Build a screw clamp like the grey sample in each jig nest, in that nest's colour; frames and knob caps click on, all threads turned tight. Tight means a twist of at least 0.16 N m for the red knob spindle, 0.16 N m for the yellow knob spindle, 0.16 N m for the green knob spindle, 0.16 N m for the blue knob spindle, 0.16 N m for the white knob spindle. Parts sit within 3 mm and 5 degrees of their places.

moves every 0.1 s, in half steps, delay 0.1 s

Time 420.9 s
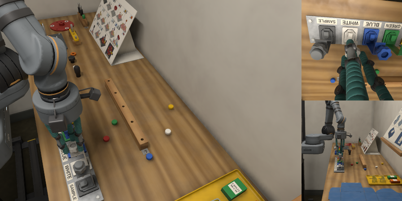C543 R451633341500600500411500545030e415518363

R500502500500604498500
R500502500500596500500
R502502500500582500500
R502502500500566500500
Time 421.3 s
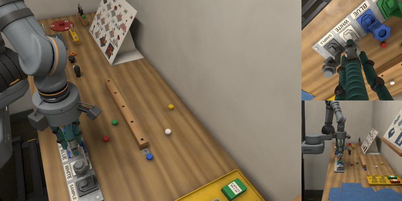C543 R451633341499600500461500592030e415518363

R502500500500552498500
R500500500500538498500
R500500500500524500500
R500500500500512500500
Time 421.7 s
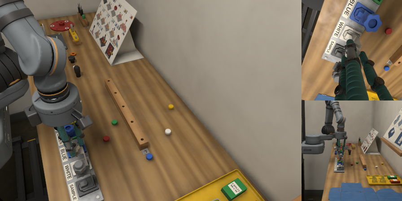C543 R451633341500600500489500599030e415519363

hold
hold
R500500500500496500500
R500500500500490500513
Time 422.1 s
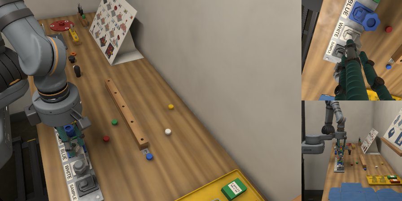C543 R451633341500600500490500599030e414518363

R500500500500490500500
hold
hold
R500498500
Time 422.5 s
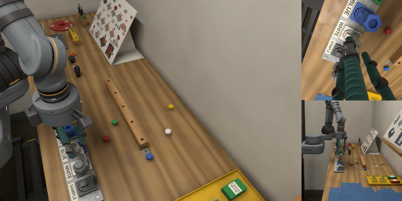C543 R451633341500600500485500599044e414518363

R500482500
R503464504
R511454518
R520460537500500500507
